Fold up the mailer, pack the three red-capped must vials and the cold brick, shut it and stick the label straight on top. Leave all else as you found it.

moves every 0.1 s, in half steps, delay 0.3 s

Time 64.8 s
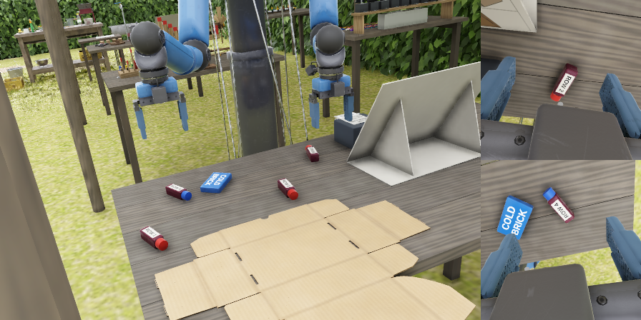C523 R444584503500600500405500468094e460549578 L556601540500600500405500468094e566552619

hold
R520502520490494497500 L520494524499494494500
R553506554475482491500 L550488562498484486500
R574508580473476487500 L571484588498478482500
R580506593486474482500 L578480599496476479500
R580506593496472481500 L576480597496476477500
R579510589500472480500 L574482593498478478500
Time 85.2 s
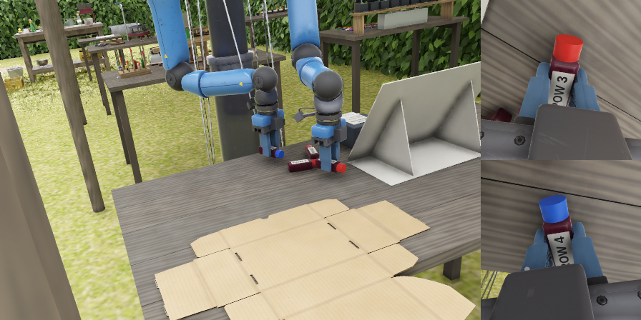C523 R511630556500600500427500432026e443568599 L550630521500600500430500428026e547564600

L500500500
hold
hold
hold
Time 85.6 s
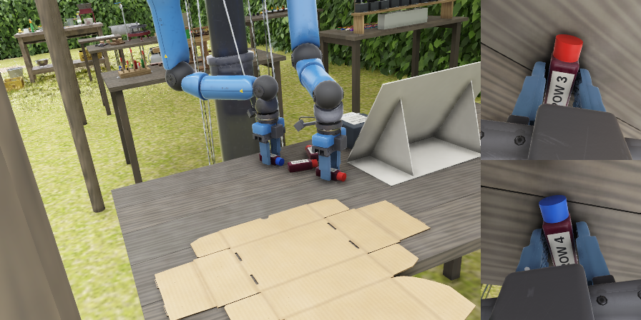C523 R511633556500600500427500432034e443567598 L550633521500600500430500428034e547564600

hold
R500450500 L500450502
R501410492498502500507 L503410492498502500507
R499434452492506495500 L517434452487510493500
R496478405487510491500 L534478407476520483500
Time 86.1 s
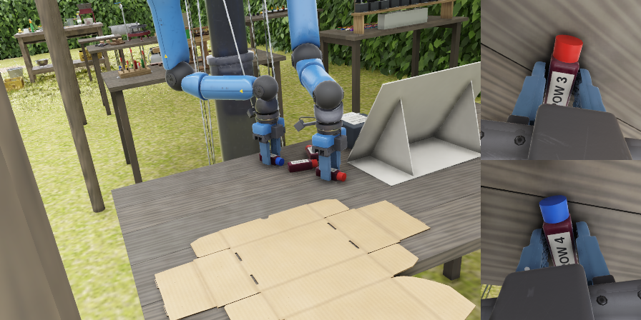C523 R511632556500600500427500432034e443568599 L550632521500600501430500428034e547564600

R493498381483510490500 L543496384470526479500
R493500377483510490500 L543498380470526479500
R495498379481512490500 L543498382468526478500
R495498381481512490500 L543496384468526478500
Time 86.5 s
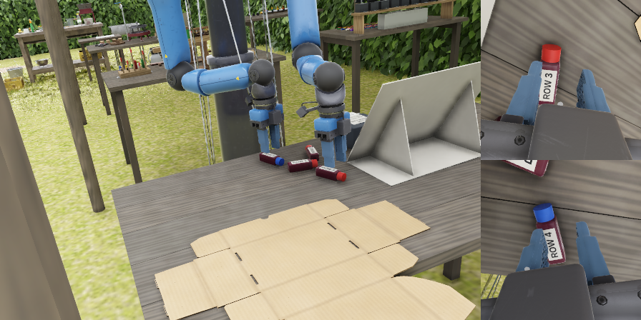C523 R510621543505600493423499436040e446567596 L555621507507599487423498436041e548562593

R493498381481512488500 L541492386468528478500
R493496381481512488500 L538492391470526481500
R493496379481512490500 L523496432479516488500
R495498379481512490500 L507498475
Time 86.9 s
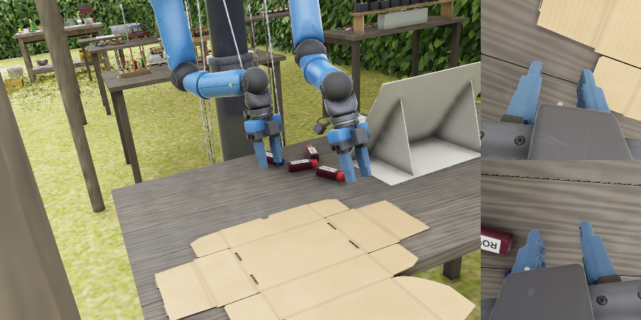C523 R509621516511597480418498443041e451566588 L564621482517591463412498453041e549557581

R493498379479512488500
R493496381479512488500
R493494383481510490500 L500498502
R493494381481510490500
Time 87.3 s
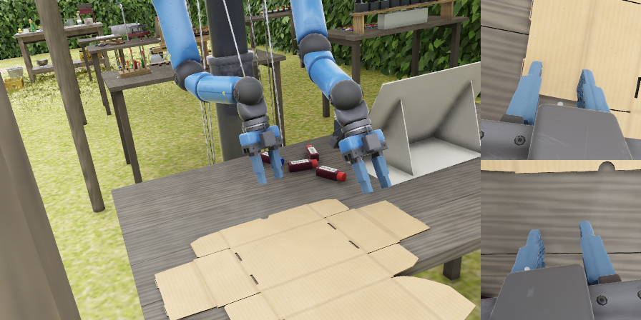C523 R508621490517592466413498450041e456563576 L568620469520585451408500462041e550554576

R493496381481512488500
R494496389483512488500
R495496431489508493500
R498498478
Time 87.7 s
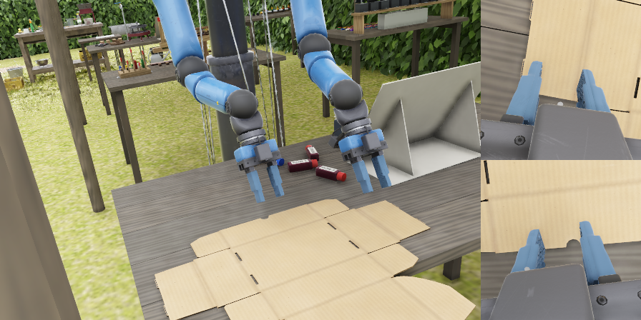C523 R506620464521585452409499458041e460557561 L568620470520585451408500462041e550554577

R500498500
hold
hold
hold
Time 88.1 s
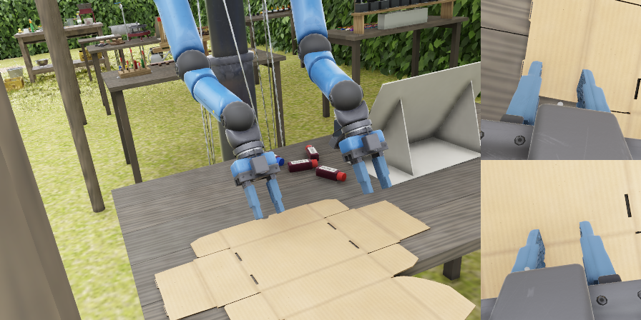C523 R505620452522581446407500462041e461553555 L568620469520585451408500462041e550554577

R502532498 L500530498500500498500
R502560498 L500558498
R502558498 L500558500
R502542498500498500500 L500542498
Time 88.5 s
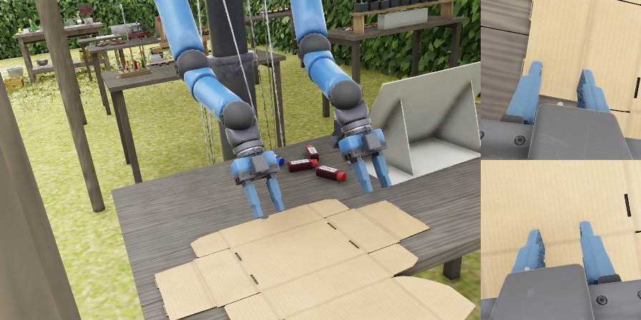C523 R505620452522581445407500462041e461553554 L568620470520585451408500462041e550554576

R502532500 L502532500
R498522504 L500522502
R486522517500504500500 L491520513502502500500
R474522533504506502500 L480520522504504500500
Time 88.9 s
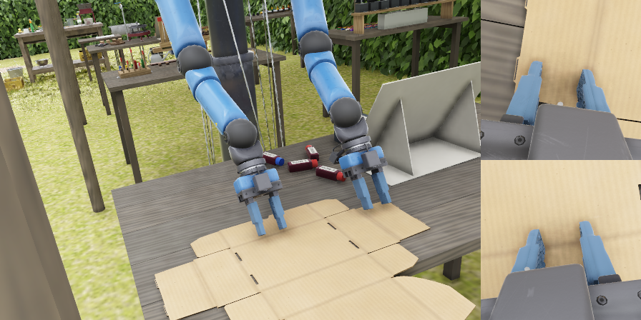C523 R506631451523581446408500461041e464548549 L569632469521585451408500462041e551551571

R465522548506508503500 L470520533504508502500
R455522560506508503500 L461520540506510503500
R448522569506510503500 L457522546506510501500
R444522572506510503500 L455522547506510501500
